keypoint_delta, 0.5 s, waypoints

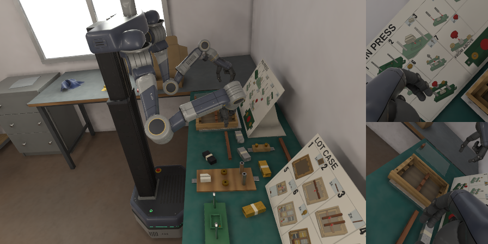R 121 609 863, 0 100 2, -3 -2 100, 28, tips 15 26 124, 23 68 126, 6 68 125, -10 40 66, -21 39 60. L 186 600 1277, 4 100 -2, -95 4 31, 47, tips 15 -16 124, 24 -78 125, 7 -78 126, -10 -40 66, -22 -39 59. Base. Camera 782, -7 56 82, 99 12 0

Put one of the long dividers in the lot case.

R512535534525501504466500493t500500500i500500500m500500500r500500500l500500500 L500500500t500500500i500501500m500500500r500500500l500500500 B500500500
